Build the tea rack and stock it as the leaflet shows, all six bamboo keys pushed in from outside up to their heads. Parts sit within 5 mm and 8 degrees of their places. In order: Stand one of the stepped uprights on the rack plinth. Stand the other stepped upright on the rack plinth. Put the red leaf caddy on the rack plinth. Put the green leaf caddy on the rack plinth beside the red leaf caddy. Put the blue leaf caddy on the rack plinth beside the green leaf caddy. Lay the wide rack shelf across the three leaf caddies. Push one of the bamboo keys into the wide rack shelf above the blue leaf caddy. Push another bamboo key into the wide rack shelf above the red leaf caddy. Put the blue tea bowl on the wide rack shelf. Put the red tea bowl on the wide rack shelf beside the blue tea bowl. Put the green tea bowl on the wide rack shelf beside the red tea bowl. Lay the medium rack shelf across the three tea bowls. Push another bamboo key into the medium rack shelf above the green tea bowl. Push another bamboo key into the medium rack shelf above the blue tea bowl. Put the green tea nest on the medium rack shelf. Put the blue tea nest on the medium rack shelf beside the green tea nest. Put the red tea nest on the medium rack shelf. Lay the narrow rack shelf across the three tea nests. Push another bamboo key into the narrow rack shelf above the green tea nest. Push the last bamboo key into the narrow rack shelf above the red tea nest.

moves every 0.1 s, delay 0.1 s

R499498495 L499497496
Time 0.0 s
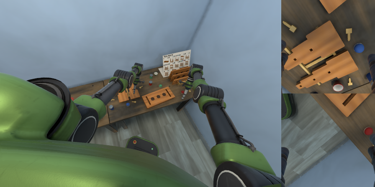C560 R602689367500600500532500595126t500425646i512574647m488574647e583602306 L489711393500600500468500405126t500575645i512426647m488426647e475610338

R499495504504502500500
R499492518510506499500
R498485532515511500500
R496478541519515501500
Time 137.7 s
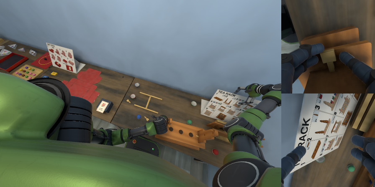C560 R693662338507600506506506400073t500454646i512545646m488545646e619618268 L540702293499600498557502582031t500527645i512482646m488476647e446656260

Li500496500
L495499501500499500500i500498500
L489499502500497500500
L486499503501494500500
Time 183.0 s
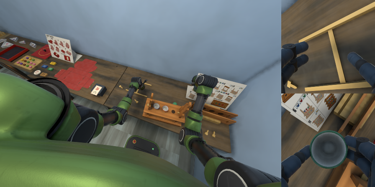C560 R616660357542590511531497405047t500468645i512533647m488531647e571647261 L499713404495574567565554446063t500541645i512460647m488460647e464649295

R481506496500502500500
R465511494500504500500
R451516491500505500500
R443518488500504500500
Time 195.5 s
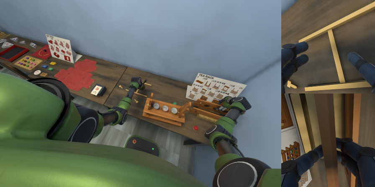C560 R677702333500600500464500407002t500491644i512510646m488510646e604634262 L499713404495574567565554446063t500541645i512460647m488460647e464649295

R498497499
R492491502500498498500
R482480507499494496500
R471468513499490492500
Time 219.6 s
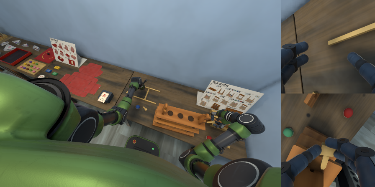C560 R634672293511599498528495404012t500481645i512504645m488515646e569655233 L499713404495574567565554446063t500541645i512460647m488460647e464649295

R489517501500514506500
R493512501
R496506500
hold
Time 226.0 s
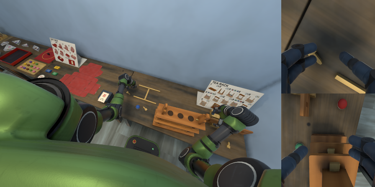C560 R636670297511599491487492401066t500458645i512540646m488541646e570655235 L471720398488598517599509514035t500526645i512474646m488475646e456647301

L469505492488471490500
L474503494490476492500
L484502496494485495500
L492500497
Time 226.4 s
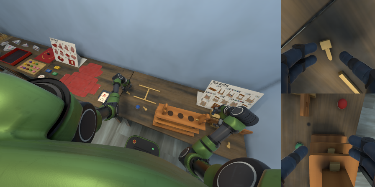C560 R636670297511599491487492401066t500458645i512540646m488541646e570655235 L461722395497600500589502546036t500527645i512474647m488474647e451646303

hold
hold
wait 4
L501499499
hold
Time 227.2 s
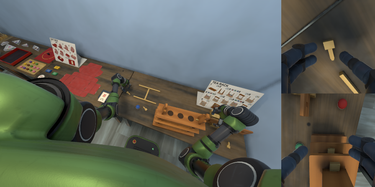C560 R636670297511599491487492401066t500458645i512540646m488541646e570655235 L460722395498600499588502548036t500527645i512474647m488474647e450646303

hold
hold
L500512500
L500523500
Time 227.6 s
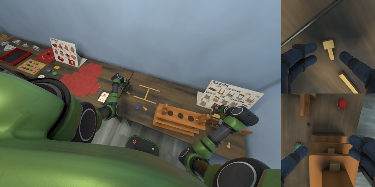C560 R636670297511599491487492401066t500458645i512540646m488541646e570655235 L460723395498600499588502548036t500527645i512474647m488474647e451646303

L500529500
L500527499
L500522499
L500518499
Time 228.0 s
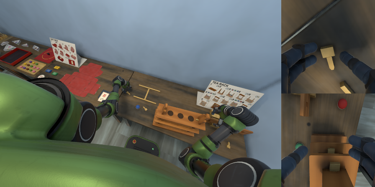C560 R636670297511599491487492401066t500458645i512540646m488541646e570655235 L460732395498600498588502548036t500527645i512474647m488474647e450644307

R500499498 L500511499
hold
hold
hold
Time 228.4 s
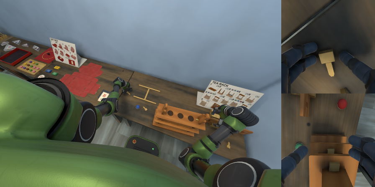C560 R636670297511599491487492401066t500458645i512540646m488541646e570655236 L460736395498600499588502548035t500527645i512474647m488474647e450642310

hold
Lt500496500i500505500m500506500
hold
Lt500496500i500505500m500506500
Lt500496500i500505500m500506500
Lt500496500i500505500m500506500
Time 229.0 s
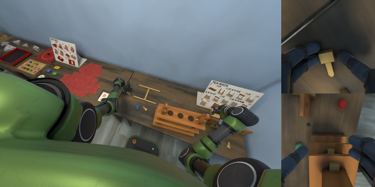C560 R636670297511599491487492401066t500458645i512540646m488541646e570655236 L460736396499600499588502548028t500524645i512479647m488480647e450642310

Lt500496500i500505500m500506500
Lt500496500i500505500m500506500
Lt500501500i500505500m500501499
Lt500501500i500505500
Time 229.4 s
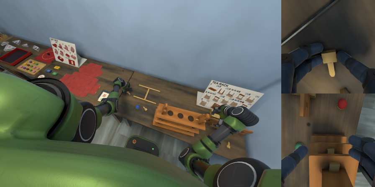C560 R636670297511599491487492401066t500458645i512540646m488541646e570655236 L460736396499600499588502548020t500522645i512484647m488485647e450642310

Li500505500m500500499
Li500505500
Li500506500
Li500506500
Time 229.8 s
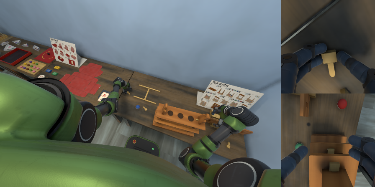C560 R636670297511599491487492401066t500458645i512540646m488541646e570655236 L460736396499600499588502548018t500522645i512490647m488484647e450642310

Lt500499500i500501500m500502500
Lt500495499i500501499m500504499
Lt500492498i500501498m500507498
L500496498t500493498i500503498m500505498
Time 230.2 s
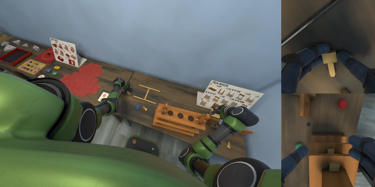C560 R636670297511599491487492401066t500458645i512540646m488541646e570655236 L460736396499600499588502548016t500522645i512494647m488485647e450642310

L499488497t500493498i500504498m500507498
L499479498t500495499
L500476498
L500480499t500495499m500509497
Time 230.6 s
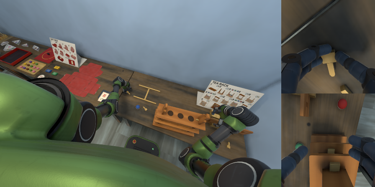C560 R636670297511599491487492401066t500458645i512540646m488541646e570655235 L460733395498600499588502548012t500519644i512497645m488484647e450644307

R500500499 L500488499
hold
hold
hold
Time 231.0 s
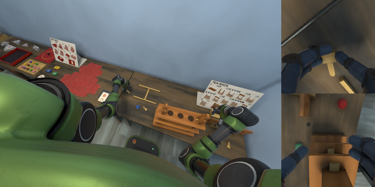C560 R636670297511599491487492401066t500458645i512540646m488541646e570655236 L460728395498600499588502548011t500519645i512497644m488485647e450645305

hold
L505497496502510502500
L511495492504520505500
L517493488506531507500
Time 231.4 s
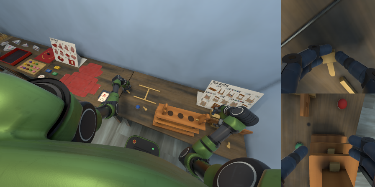C560 R636670297511599491487492401066t500458645i512540646m488541646e570655235 L461727395498600499589502546011t500519645i512497644m488485647e451645305

L519491485508536508500
L520490484509539508500
L521490483509539507500
L521490484509540507500
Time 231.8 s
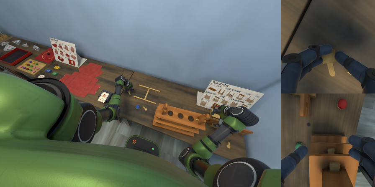C560 R636670297511599491487492401066t500458645i512540646m488541646e570655235 L467725391490599511599509508011t500519645i512497644m488485647e453648299

L521489484509540507500
L520489483509540507500
L521488482509539506500
L520488481509539506500
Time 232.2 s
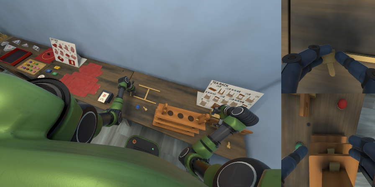C560 R636670297511599491487492401066t500458645i512540646m488541646e570655235 L474721386491596527590520462011t500519645i512497644m488485647e456651292

L521488481509540505500
L520487481509540505500
L520487481509540505500
L520486480509540505500
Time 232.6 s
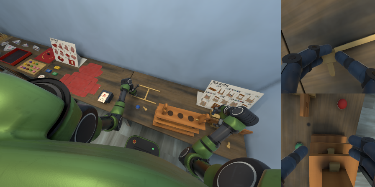C560 R636670297511599491487492401066t500458645i512540646m488541646e570655236 L482717380501591540561532427011t500519645i512497644m488485647e457653285

L521485479509540505500
L521484478509540504500m500510496
L520483478509540504500
L520483478509540504500
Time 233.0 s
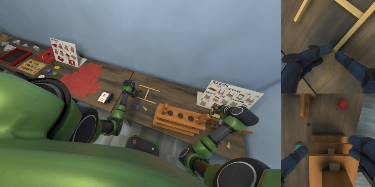C560 R636670297511599491487492401066t500458645i512540646m488541646e570655236 L490712373517587546518544412011t500519645i512497644m488485647e457654278

L520482478510540504500
L520482477510540504500
L520481477510540503500
L520481476509540503500i500500501
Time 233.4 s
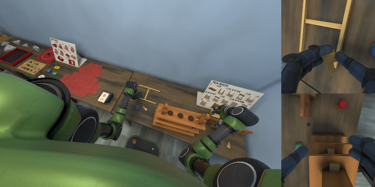C560 R636670297511599491487492401066t500458645i512540646m488541646e570655236 L498705365535583544473554420011t500520645i512498644m488485647e457655273

L520481476509540504500
L519480476510540504500
L518480476510540504500
L518480476510540504500
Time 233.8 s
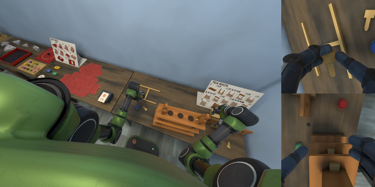C560 R636670297511599491487492401066t500458645i512540646m488541646e570655236 L505699357550580532437559449011t500520645i512497645m488485647e456656269

L517480476510540504500
L517480475510540504500
L516480476510540504500
L516480476510540504500
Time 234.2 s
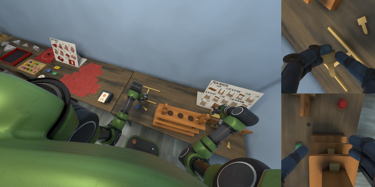C560 R636670297511599491487492401066t500458645i512540646m488541646e570655236 L512692348558580515420559492011t500520645i512497645m488485647e456656266

L516481477510540504500
L515481477511540505500
L514482478512540505500
L513483478512540505500
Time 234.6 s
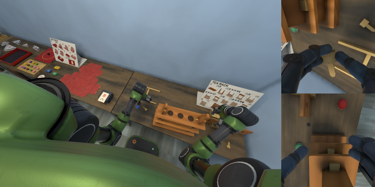C560 R636670297511599491487492401066t500458645i512540646m488541646e570655236 L518685340556583497424552539011t500520645i512497645m488485647e456656266

L513484478512539505500
L513485479512539505500
L512486480512539506500
L511487481512539506500
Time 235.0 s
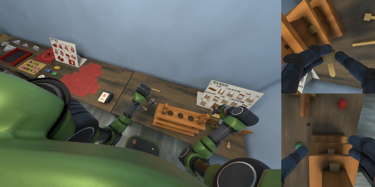C560 R636670297511599491487492401066t500458645i512540646m488541646e570655236 L523680332545588485450539577011t500520645i512497645m488485647e456656265

L511489482513539507500
L510491483513539507500
L509493484513538508500i500501499m500509497
L508495486513538509500
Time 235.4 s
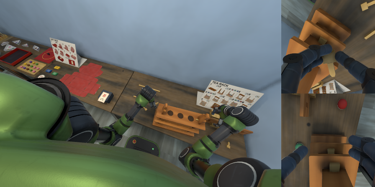C560 R636670297511599491487492401066t500458645i512540646m488541646e570655236 L526676326528594481490523597011t500520645i512497645m488485647e457656265

L508497488514537510500
L506499490514536510500
L505501492514533510500
L505507494511525508500
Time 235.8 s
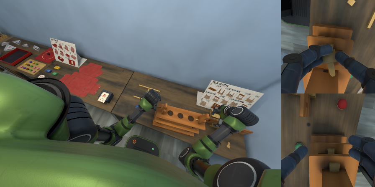C560 R636670298511599491487492401066t500458645i512540646m488541646e570655236 L529675322509599489532508594011t500520645i512498644m488485647e457656264

L506512496507515505500
L504510497503507502500
hold
L500501499
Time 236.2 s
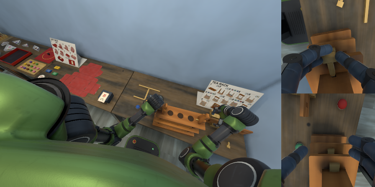C560 R636670298511599491487492401066t500458645i512540646m488541646e570655236 L531678321499600498553502585011t500520645i512498644m488485647e456656263

hold
hold
L501502499
L504503498
L507503497
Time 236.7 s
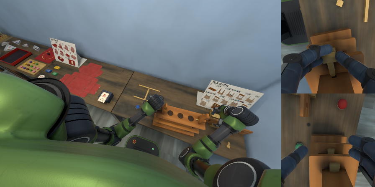C560 R636670298511599491487492401066t500458645i512540646m488541646e570655236 L532678321499600498554502584011t500520645i512498644m488485647e456656263

L508501497
L509500497
L508500497
L506500497
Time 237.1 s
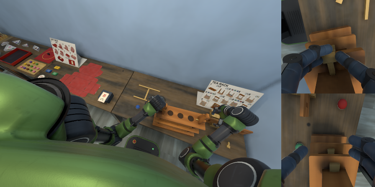C560 R636670298511599491487492401066t500458645i512540646m488541646e570655236 L534679320499600498554502584011t500520645i512498644m488485647e457656264

hold
hold
hold
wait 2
L498499500
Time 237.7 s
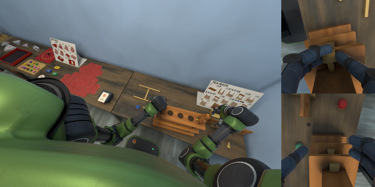C560 R636670298511599491487492401066t500458645i512540646m488541646e570655236 L536679319499600498554502584011t500520645i512498644m488485647e458656264

hold
hold
L498500499
hold
hold
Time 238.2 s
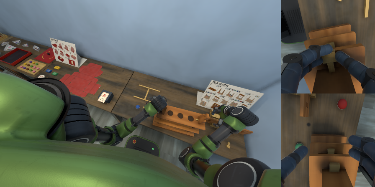C560 R636670298511599491487492401066t500458645i512540646m488541646e570655236 L536679320499600498554502584011t500520645i512498644m488485647e458656264

hold
Lt500497499m500505498
Lt500499500m500501500
Lt500502500i500498500m500498500
Lt500503500i500497500m500497500
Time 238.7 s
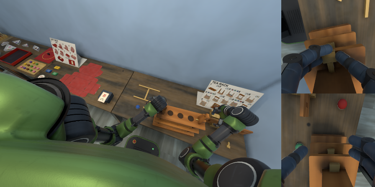C560 R636670298511599491487492401066t500458645i512540646m488541646e570655236 L536680320499600498554502584012t500520645i512498644m488484647e458656264

Lt500504500i500495500m500496500
Lt500508500i500487501m500492500
Lt500506500i500481502
Lt500502500i500483502
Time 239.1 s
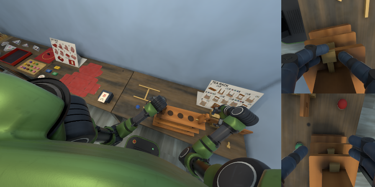C560 R636670298511599491487492401066t500458645i512540646m488541646e570655236 L536680320499600498554502584025t500527645i512490645m488478647e458656264

Lt500498500
Lt500498500
L495499501
L489499502500497500500i500499500
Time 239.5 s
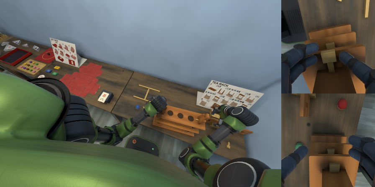C560 R636670298511599491487492401066t500458645i512540646m488541646e570655236 L536680320499600498554502584033t500526645i512476646m488475647e458656264

L486499503500494500500i500499500
L488499503501490500500
L490499503501489500500
L492499502501488500500
